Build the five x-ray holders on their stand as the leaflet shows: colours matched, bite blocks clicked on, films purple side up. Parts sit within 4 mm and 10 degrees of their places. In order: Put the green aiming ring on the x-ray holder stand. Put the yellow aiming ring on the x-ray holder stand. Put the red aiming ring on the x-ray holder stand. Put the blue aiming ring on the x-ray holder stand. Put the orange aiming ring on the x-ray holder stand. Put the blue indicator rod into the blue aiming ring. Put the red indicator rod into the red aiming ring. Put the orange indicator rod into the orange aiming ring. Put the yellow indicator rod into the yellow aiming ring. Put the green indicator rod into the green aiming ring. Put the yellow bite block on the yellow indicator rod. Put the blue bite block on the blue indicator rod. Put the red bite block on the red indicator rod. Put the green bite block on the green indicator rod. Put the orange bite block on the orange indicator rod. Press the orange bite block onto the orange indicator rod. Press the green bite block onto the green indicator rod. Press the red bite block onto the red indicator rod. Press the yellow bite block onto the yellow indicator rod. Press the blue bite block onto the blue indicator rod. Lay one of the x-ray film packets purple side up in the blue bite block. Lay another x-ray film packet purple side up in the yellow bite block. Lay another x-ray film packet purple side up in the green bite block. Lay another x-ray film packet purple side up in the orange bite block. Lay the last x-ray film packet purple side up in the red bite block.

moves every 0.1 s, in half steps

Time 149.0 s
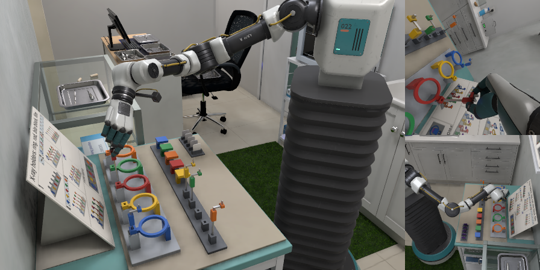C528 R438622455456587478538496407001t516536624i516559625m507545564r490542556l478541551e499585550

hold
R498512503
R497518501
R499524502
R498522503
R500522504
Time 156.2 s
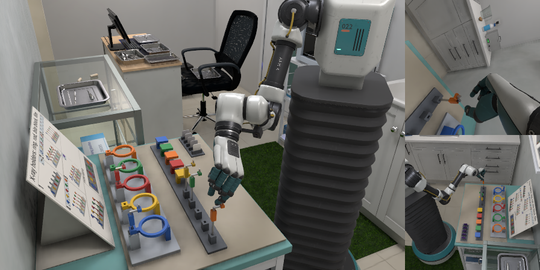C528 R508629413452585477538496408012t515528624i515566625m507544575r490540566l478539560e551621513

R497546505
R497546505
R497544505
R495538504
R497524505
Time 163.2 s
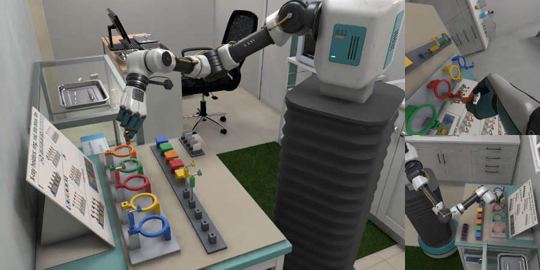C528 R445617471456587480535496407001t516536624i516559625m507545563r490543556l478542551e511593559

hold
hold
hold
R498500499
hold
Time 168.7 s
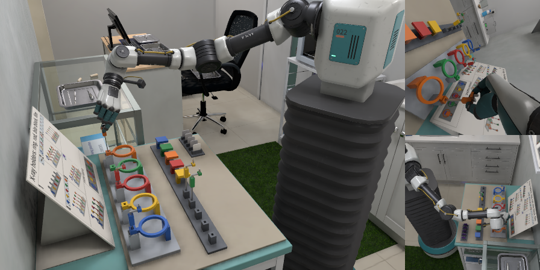C528 R418627501456586476539494408001t516536624i516559625m507545563r490543556l478542551e504584554

R499526502
R499542502
R498550503
R500550504
R501546503
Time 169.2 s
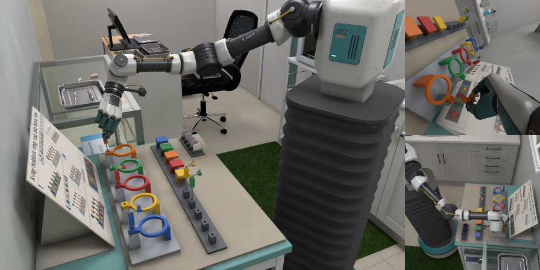C528 R418636501455586476539494408001t515536624i516559625m507545563r490543556l478542551e504586550

R501534503
R499522502t504510497
hold
hold
Rt503508498i501492497
Rt501503499i500497499
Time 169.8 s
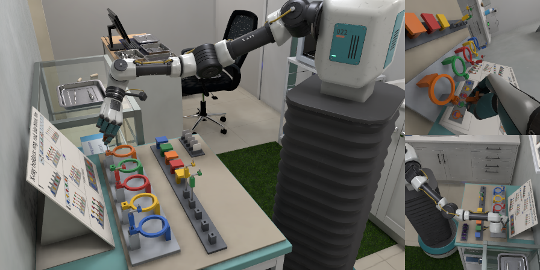C528 R418639501455586476539494408001t515536624i516559625m507545563r490543556l478542551e504587549

Rt500499500i500501500
Rt500497500i500503500
Rt500496500i500505500
Rt500494500i499506500m500500503r500498503l500499503
Ri499503500m500498509r500499503
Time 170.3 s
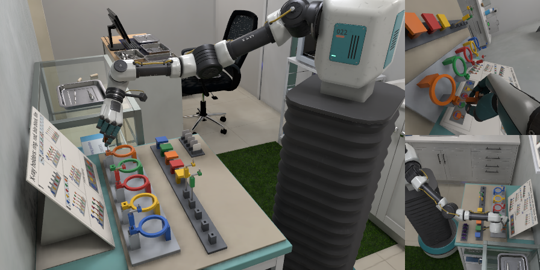C528 R419640501456586476539494408009t515531624i516564625m507545563r490543557l478541551e504587548

Rm500499507r500498506l501498506
Rm500500503r500499504l501499503
Rm499500502
Rr500500502l500500502
Rm500500502r500500502l500500503
Rm500500502r500500502l500500502
Rm500500502r500500502l501500502
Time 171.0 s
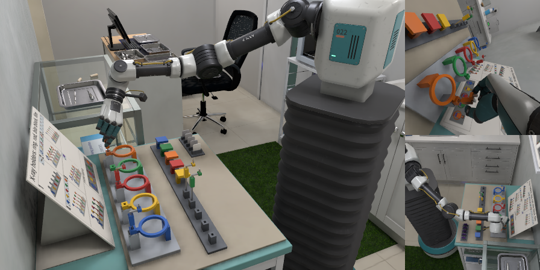C528 R418640501456586476539494408012t515528624i515565625m506543571r490541564l478539558e504587548

R498492503m500500502
R498476503m500500502
R502452501r500499501
R513430494
R532424483501500498500i500500501
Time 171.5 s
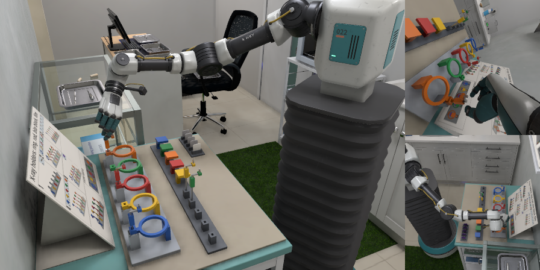C528 R419631500455586476539495408012t515528624i515565625m506543574r490540566l479539560e504586554

R559438466
R581454454500500496500
R593466447500500496500
R596472445500498496500
R600480443500498496500
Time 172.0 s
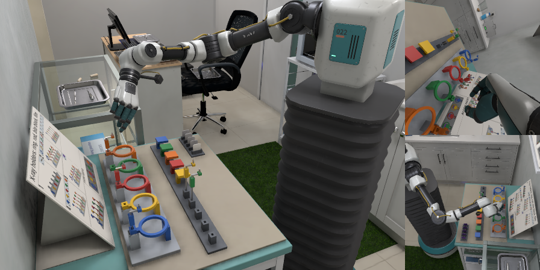C528 R438620489457588478539496408012t515528624i515566626m506543574r490540566l479539560e509581571

R599488444500500496500
R599496444500500496500
R596504445500500496500
R596510445500500496500
R596518445502500497500
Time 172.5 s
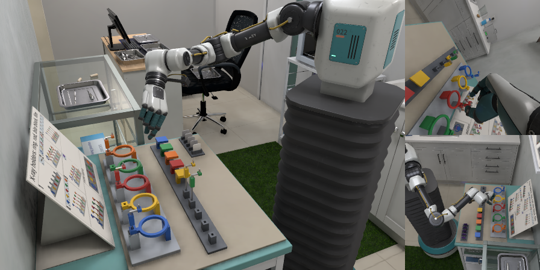C528 R463619474460589479538496408012t515528624i515566626m506543574r490540566l479539560e513586573

R596524445502500497500
R593530447502500497500
R587534453502500497500
R574532462502500497500
R552526474
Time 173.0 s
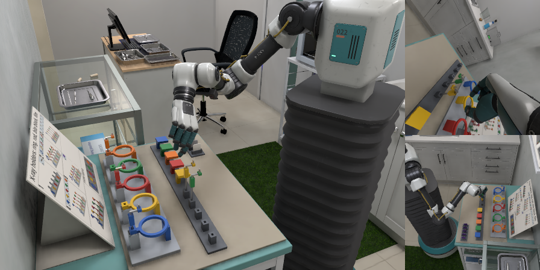C528 R485626462463591481538496408012t515528624i515566626m506543574r490540566l479539560e528613557

R533518485501498498500
hold
R503502502
hold
hold
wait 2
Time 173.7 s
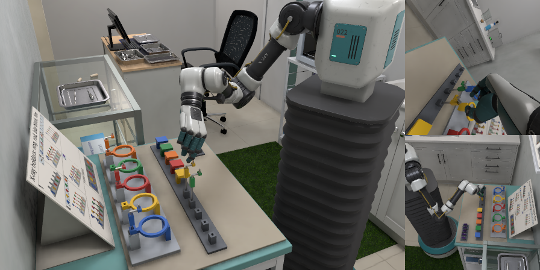C528 R489629459463591481539497408012t515528624i515566626m506543574r490540566l479539560e533617551

hold
R498516506497502501500
R497530508496502502500
R497544508
R498544506
R500544504
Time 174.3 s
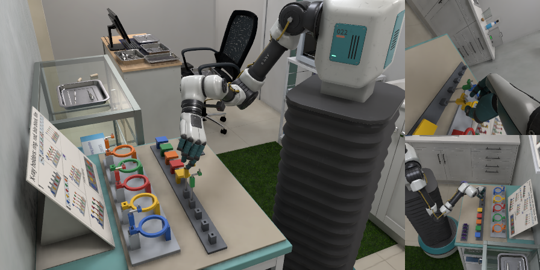C528 R489636460463591480538496408012t515528624i515566626m506543574r490540566l479539560e537619553

R499536502
R498524503
hold
hold
Rt500505500i500493499
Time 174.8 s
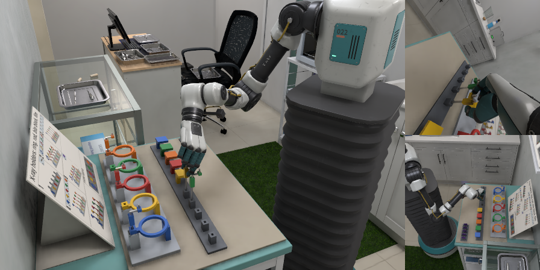C528 R489641459462591480538496408012t515528624i515566626m506543574r490540566l479539560e540621552

hold
Rt500505500i500494500
Rt500504500i500496500
Rt500504500i500495500
Rt500502499i500497499
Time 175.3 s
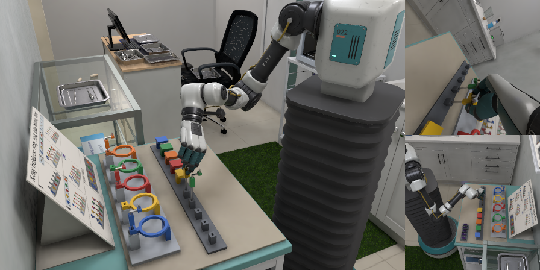C528 R489641459462591480538496408003t515533625i516558626m506543574r490540566l479539560e540621552

Rt501506498i501493498m500500499r500501499l500500499
Rt502511496i502489496m500500497r500500497l500500497
Rt502512496i502489496
Rt501513496i502488495m500500497r500500497l501500497
Ri502488496m500500497r500500497
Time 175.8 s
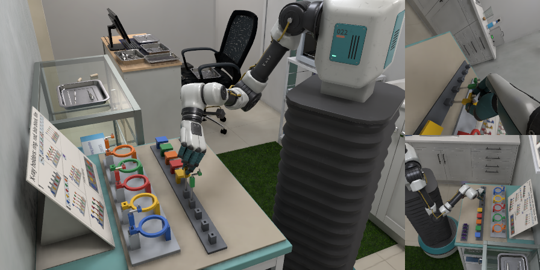C528 R489641459462591480538496408001t515534624i516557625m506543570r490540562l479539556e540621552

R498500503501500498500m500500497r500500497l501501498
R496498502503500495500m500500497r500500497l500500498
R493498500503500495500
R493498500502500494500m500500497r500501497l500500498
R494500501502500494500
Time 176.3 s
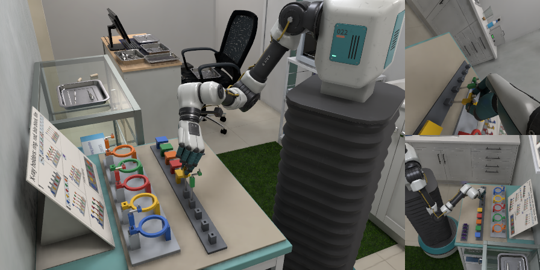C528 R488640459466592482538496408001t515534624i516557626m507544566r490540558l479540553e538620551

R494498501502500494500m500500497l500501498
R496492502502500497500
R498482503m500501498r500501499l500501499
R500470504
R500464504
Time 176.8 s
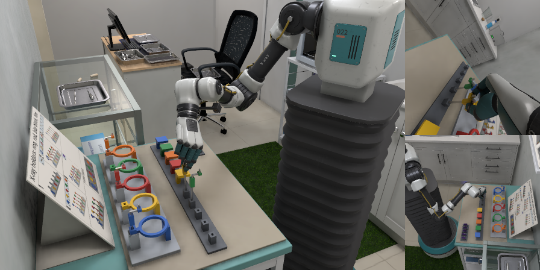C528 R487637459468593483538496408002t515534624i516557626m507545563r490541557l478541551e535619550

R498462503r499501499l500501499
R498468503
R498480503
R500492504
hold
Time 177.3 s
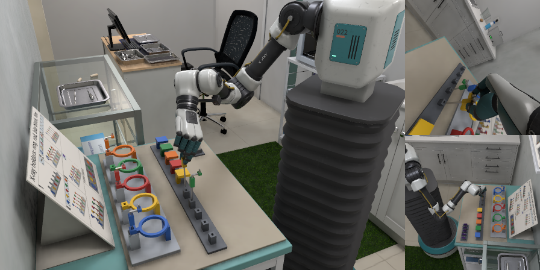C528 R487631459468593483538496408002t515534624i516557626m507545563r490542556l478542551e532617550

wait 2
R486494496
R470484488
R445472475498500499500
R427466466
R415462455497502501500
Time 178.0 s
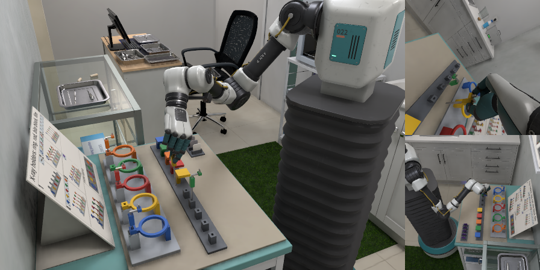C528 R478627454468593483538496408002t515534624i516557626m507545563r490542556l478542551e527614541

R409464449
R408470444
R407478441497500501500
R415490439
R426500441t503512497r500501500
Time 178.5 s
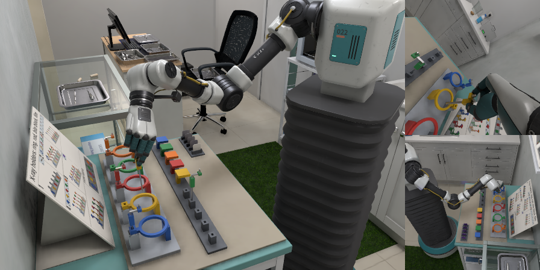C528 R458620441469593481537494407002t515534624i516557626m507545563r490542556l478542551e517603516

R444506453
R462508467
R481506485499502502500
hold
hold
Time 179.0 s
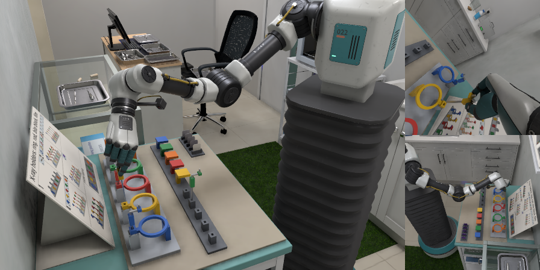C528 R448621431468593481537494407002t516534624i516557626m507545563r490543556l478542551e515595505

hold
hold
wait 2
Rt501512496
hold
hold
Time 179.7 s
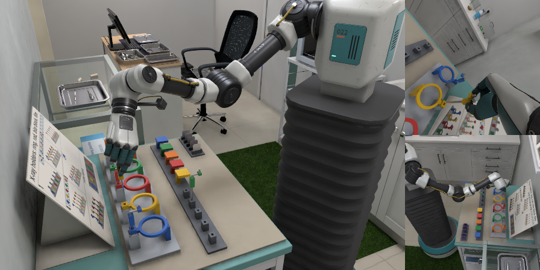C528 R448621431468593481536494407002t516534624i516557626m507545563r490543556l478542551e515596506

R498504503501498503500
R496506502502496504500
R497508501502494504500
R497508501502494504500
R498514503
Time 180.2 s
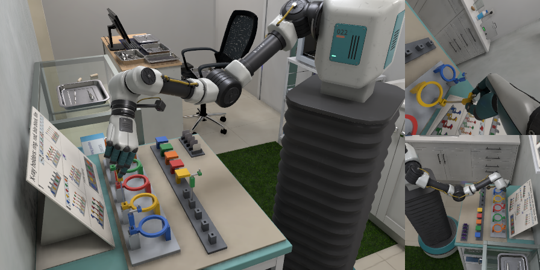C528 R447623431466592482540496408002t516534624i516557626m507545563r490543556l478542551e515595505

R498516503
R501518503
R501518503
R501518506
R501518506503500499500
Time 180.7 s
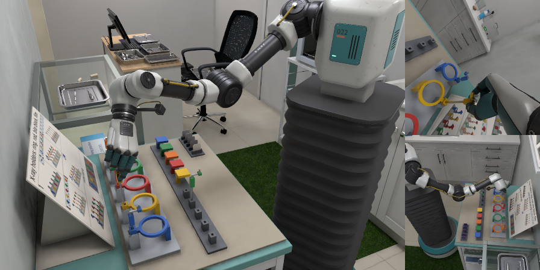C528 R447626431466592481540496408002t515534624i516557626m507545563r490543556l478542551e516595504

hold
hold
hold
R500494504
R500484504
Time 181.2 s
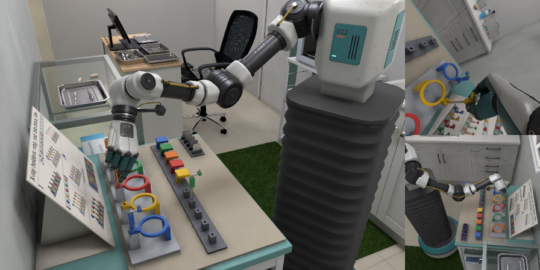C528 R447626431466592482540497408000t515535624i516556625m507545563r490543556l478542551e516595504

R498474503
R501474503
R501482503
hold
hold
